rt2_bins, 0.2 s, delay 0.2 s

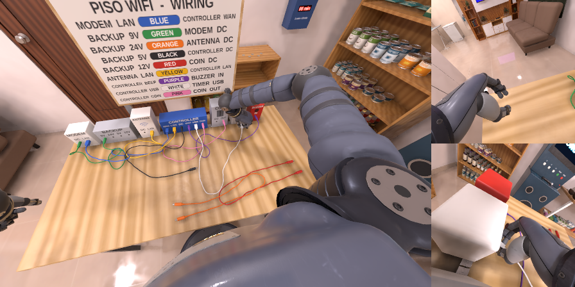R 546 -406 29, 10 -4 -99, -37 -93 0, 11, tips 15 33 124, 24 60 125, 7 58 125, -10 41 57, -22 42 52. L 444 419 175, 35 -4 -94, -11 -99 0, 22, tips 14 -28 124, 23 -65 125, 7 -66 125, -10 -40 66, -22 -39 59. Base. Head -26 54. Camera 116 -32 621, 52 -25 -81, -44 -90 0

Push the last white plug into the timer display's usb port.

0 114 135 137 125 116 137 254 128 128 128 128 128 128 128 128 128 128 128 128 128 128 128 128 128 128 128 128 128 195 128 128 128 128 128 128 128 128 128 128 128 128 128 128 128 128 128 128 128 128
